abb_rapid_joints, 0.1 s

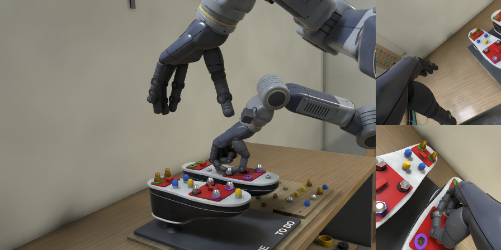R joints 21 49 -64 91 23 -81 38, 550 -43 151, 0 -1 -100, 98 20 0, 4, tips 17 32 107, 18 58 108, 6 44 71, -10 40 63, -21 39 57. L joints -44 103 57 123 -81 -104 -77, 392 266 381, 0 0 -100, -100 0 0, 96, tips 15 12 123, 21 -106 124, 4 -106 125, -13 -107 122, -28 -104 102. Torso joints 674. Base. Camera 2 747 482, 64 -74 -20, -77 -64 -6
T_ROB_R: MoveAbsJ [20.7,49.1,-63.6,91.0,22.6,-81.4,37.9], vmax, fine, tool0;
T_ROB_R: g_MoveTo 4.3;
T_ROB_R: Set_thumb [17.4,31.7,106.9];
T_ROB_R: Set_index [18.4,58.2,108.2];
T_ROB_R: Set_middle [6.5,43.9,70.9];
T_ROB_R: Set_ring [-9.7,40.1,63.1];
T_ROB_R: Set_little [-20.8,39.3,56.9];
T_ROB_L: MoveAbsJ [-43.6,102.5,57.2,122.6,-81.4,-103.9,-76.6], vmax, fine, tool0;
T_ROB_L: g_MoveTo 96.0;
T_ROB_L: Set_thumb [15.1,12.0,123.1];
T_ROB_L: Set_index [21.1,-105.7,124.2];
T_ROB_L: Set_middle [4.0,-106.2,125.3];
T_ROB_L: Set_ring [-12.5,-106.9,121.5];
T_ROB_L: Set_little [-28.1,-104.4,102.2];
Set_torso [674.4];
Set_base [0.0,0.0,0.0];

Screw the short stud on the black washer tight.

T_ROB_R: MoveAbsJ [16.7,49.4,-63.4,89.8,16.1,-87.1,50.8], vmax, fine, tool0;
T_ROB_R: g_MoveTo 0.0;
T_ROB_R: Set_thumb [19.7,52.4,94.2];
T_ROB_R: Set_index [23.3,37.0,93.8];
T_ROB_R: Set_middle [6.5,43.9,68.7];
T_ROB_R: Set_ring [-9.8,40.2,60.8];
T_ROB_R: Set_little [-20.4,39.3,55.0];
T_ROB_L: MoveAbsJ [-43.5,102.4,57.5,122.5,-81.2,-103.7,-76.5], vmax, fine, tool0;
